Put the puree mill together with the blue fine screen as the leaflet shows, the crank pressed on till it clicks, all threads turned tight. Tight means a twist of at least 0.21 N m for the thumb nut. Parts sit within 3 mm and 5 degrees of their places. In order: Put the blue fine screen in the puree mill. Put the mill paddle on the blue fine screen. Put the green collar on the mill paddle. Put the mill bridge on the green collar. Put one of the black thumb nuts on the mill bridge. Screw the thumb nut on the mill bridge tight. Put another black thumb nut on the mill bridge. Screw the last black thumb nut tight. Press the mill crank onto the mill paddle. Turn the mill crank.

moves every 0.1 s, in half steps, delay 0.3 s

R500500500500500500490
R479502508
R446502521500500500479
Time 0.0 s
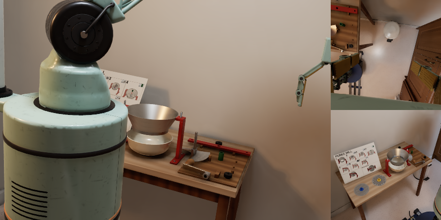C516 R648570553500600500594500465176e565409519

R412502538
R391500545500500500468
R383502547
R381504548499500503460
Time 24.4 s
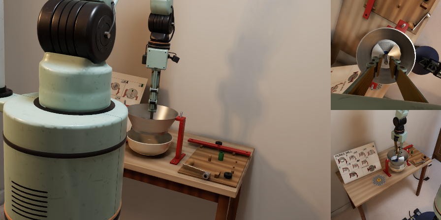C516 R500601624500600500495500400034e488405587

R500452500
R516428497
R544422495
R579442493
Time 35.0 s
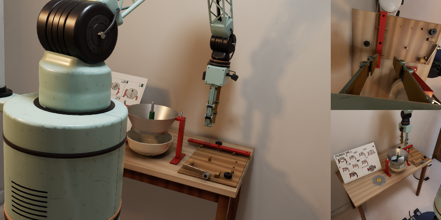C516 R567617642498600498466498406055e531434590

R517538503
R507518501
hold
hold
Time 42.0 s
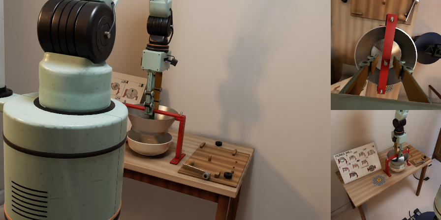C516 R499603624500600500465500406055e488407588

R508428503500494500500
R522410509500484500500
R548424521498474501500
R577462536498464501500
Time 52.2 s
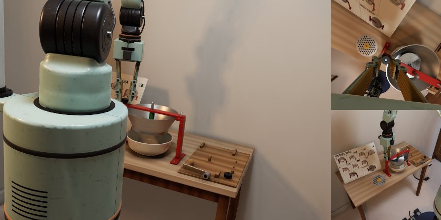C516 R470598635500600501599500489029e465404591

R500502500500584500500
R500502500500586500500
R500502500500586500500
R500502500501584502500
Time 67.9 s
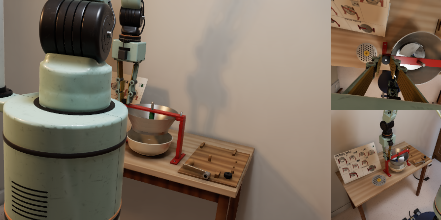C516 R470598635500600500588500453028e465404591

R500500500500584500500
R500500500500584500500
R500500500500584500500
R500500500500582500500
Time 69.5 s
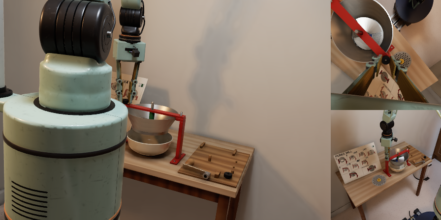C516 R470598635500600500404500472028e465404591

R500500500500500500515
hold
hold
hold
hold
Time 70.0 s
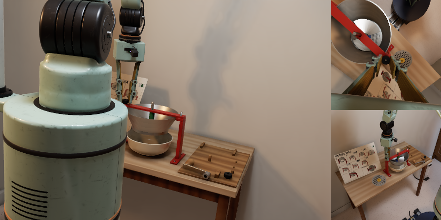C516 R470598635500600500403500474030e465404591

hold
R500500500500484500500
R500500500500452500500
R500500500500426500500
R500500500500416500500
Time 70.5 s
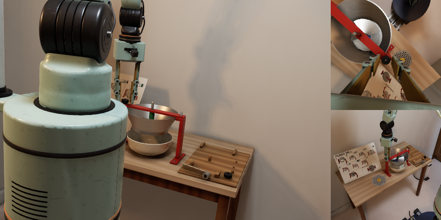C516 R470598635500600500404500473044e465404591

R500500500500416500500
R500500500500416500500
R500500500500416500500
R500500500500416500500
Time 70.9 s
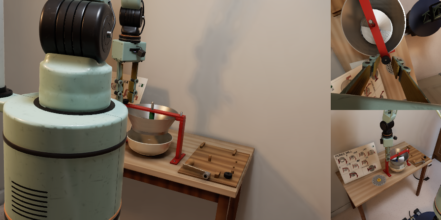C516 R470598635500600500431500428044e465404591

R500500500500416500500
R500500500500418500500
R500500500500418500500
R500500500500416500500
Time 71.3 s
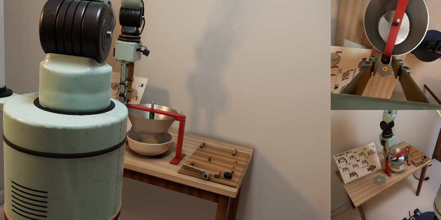C516 R470598635500600500485500401044e465404591

R500500500500416500500
R500500500500416500500
R500500500500418500500
R500500500500418500500
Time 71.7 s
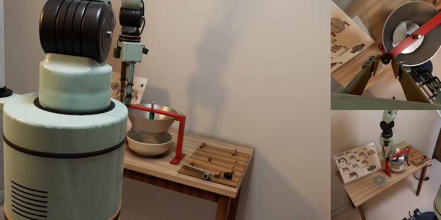C516 R470598635500600500546500411044e465404591

R500500500500416500500
R500500500499416498500
R500500500499416498500
R500500500500416500500
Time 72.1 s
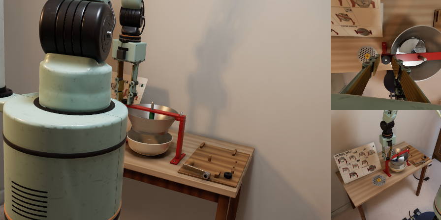C516 R470598635500600500588500453044e465404591

R502500499500416500500
R500500500500418500500
R498500501500418500500
R500500500500416500500
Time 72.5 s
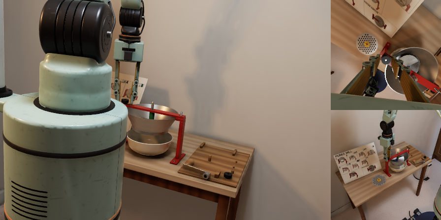C516 R470598635500600500599500514044e465404591

R502500499500416500500
R500500500500416500500
R500500500500418500500
R500500500500418500500
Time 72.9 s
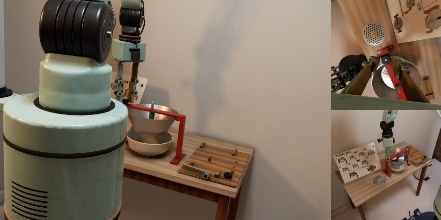C516 R470598635500600500573500569044e465404591

R500500500500416500500
R500500500500420500500
R500500500500430500500
R500500500500448500460
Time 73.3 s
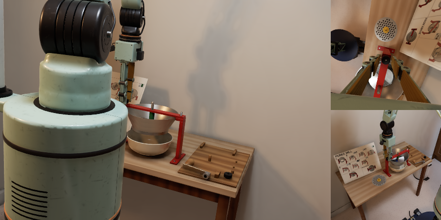C516 R470598635500600500520500598044e465404591

R500500500500474500460
R500500500500494500460
R500500500500502500465
hold
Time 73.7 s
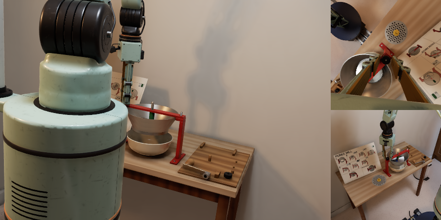C516 R470598635500600500474500597041e465404591

hold
R500500500500516500500
R500500500500546500500
R500500500500572500500
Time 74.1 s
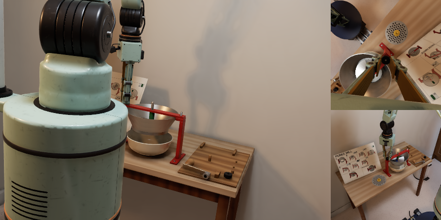C516 R470598635500600500474500597029e465404591

R500500500500582500500
R500500500500582500500
R500500500500582500500
R500500500500582500500
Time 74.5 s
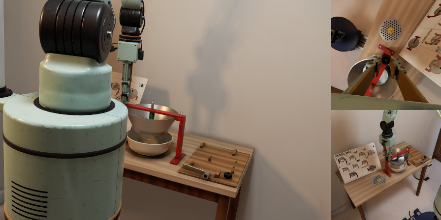C516 R470598635500600500511500599029e465404591

R500500500500582500500
R500500500500582500500
R500500500500582500500
R500500500500582500500
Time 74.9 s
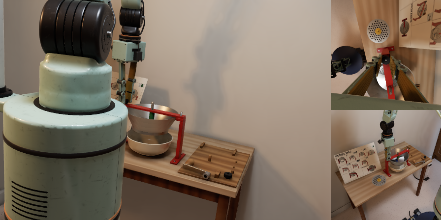C516 R470598635500600500566500575029e465404591

R500500500500582500500
R500500500500582500500
R500500500500582500500
R500500500500582500500
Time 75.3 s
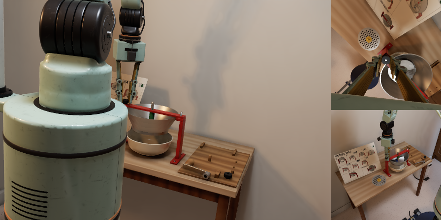C516 R470598635500600500597500524029e465404591

R500500500500582500500
R500500500500582500500
R500500500500582500500
R500500500500582500500
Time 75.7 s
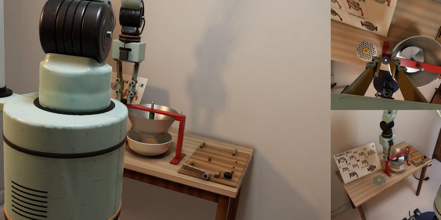C516 R470598635500600500593500464029e465405591

R500500500500582500500
R500500500500582500500
R500500500500582500500
R500500500500582500500
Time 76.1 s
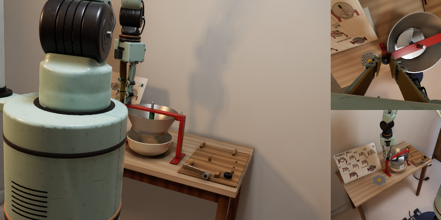C516 R470598635500600500556500417029e465405591

R500500500500582500500
R500500500500582500500
R500500500500582500500
R500500500500582500500
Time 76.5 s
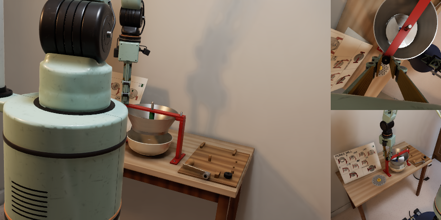C516 R470598635500600500499500400029e465405591

R500500500500584500500
R500500500500578500500
R500500500500562500500
R500500500500542500500
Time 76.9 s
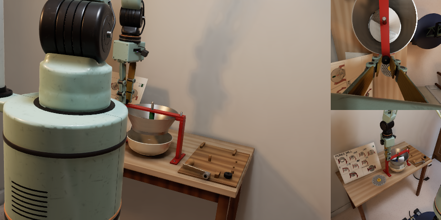C516 R470598635500600500442500418029e465405591

R500500500500522500500
hold
hold
R500500500500504500526
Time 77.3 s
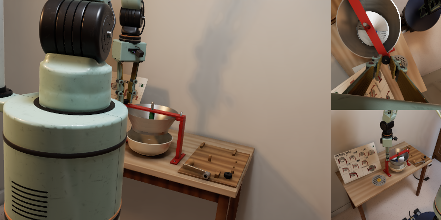C516 R470598635500600500416500446029e465405591

hold
hold
hold
hold
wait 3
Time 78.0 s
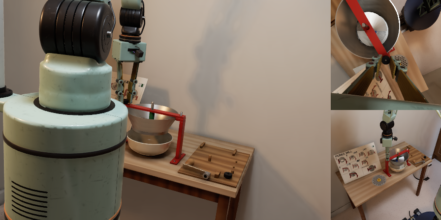C516 R470598635500600500415500447028e465405591

R500498500
R504472498500492500500
R510438493500480500500
R536420478500462500500
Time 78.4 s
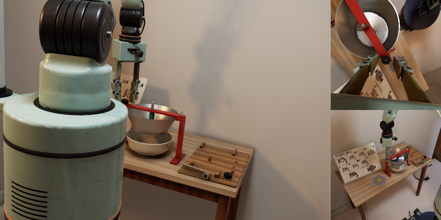C516 R470598635500600500414500448055e465405591

R565428465500446500500
R585452455498436501500
R590472448497434499500
R589488451497434499500
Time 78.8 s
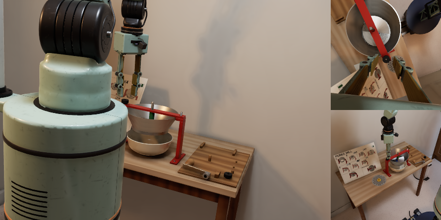C516 R473588634500600501423501436055e466397583

R588498452497434499500
R586504452499432498500
R582508454498432496500
R578512454498432496500
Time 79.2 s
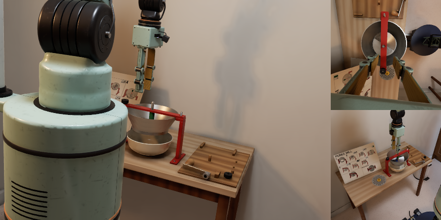C516 R491581624499600501461501408055e478390572

R577514457498432496500
R577518457498432496500
R575518458498434496500
R573522458498432496500
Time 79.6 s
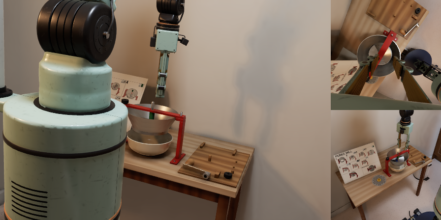C516 R508582614499600501509501400055e490390568

R573524458498432496500
R571528459498432496500
R572528461498432496500
R572530461498432496500
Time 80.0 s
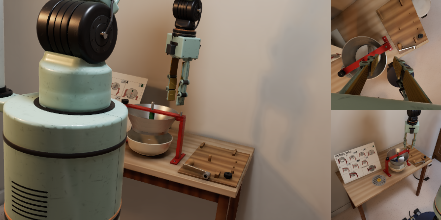C516 R523585605499600501556502417055e502392565

R571534459498432496500
R571536459500432496500
R571538459500432496500
R571544459498430496500
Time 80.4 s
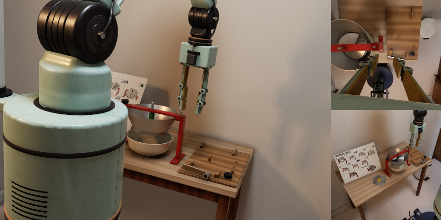C516 R538591597499600500589501455055e515396563

R572548461498430496500
R571554459499430498500
R571558459501430497500
R570570460500430496500
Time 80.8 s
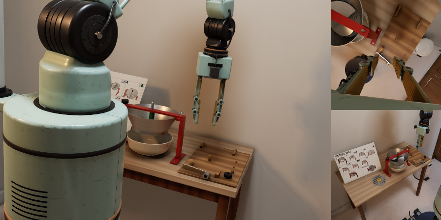C516 R553599589499600500600501504055e529403561

R568582461500430496500
R560592467500434496500
R547596473500440496500
R528582484500454496500
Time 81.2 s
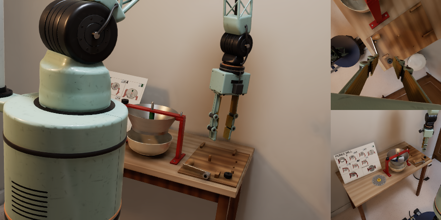C516 R568611581498600500585501553055e545413558

R514562491500468496500
R505534496500484496500
R502512499501494497500
hold
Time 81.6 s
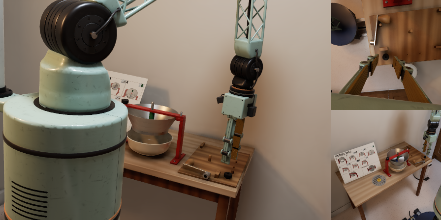C516 R578630575498600500555501584055e560430560

hold
R497520499
R497536499
R500546500
